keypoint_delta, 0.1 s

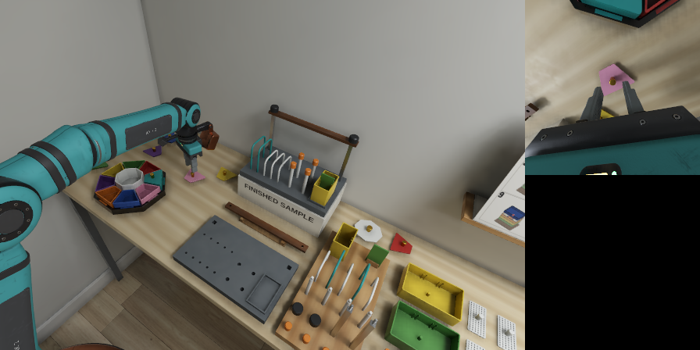R -217 699 790, 0 100 0, -62 0 78, 36. Base. Camera 764, 5 68 73, 100 -7 0

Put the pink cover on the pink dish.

R500502501501500500501500500 B500500500
